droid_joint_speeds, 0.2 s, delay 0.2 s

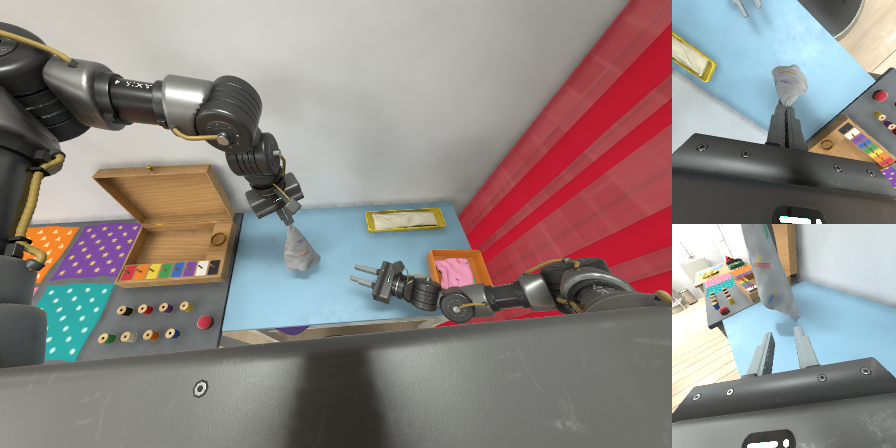R joints 33 45 -107 104 30 3 37, 369 -92 157, 46 84 -28, 88 -48 0, 28. L joints 101 18 -104 115 -70 4 30, 451 89 365, 0 -11 -99, -40 91 -10, 2. Torso joints 916. Base. Head -5 57. Camera 120 -6 839, 54 -5 -84, -9 -100 0

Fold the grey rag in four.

[0.00, 0.00, 0.00, 0.00, 0.00, 0.00, 0.00, 0.74, 0.00, 0.00, 0.00, 0.00, 0.00, 0.00, 0.00, 1.00, 0.000, 0.000, 0.000, 0.00, 0.00, 0.00]
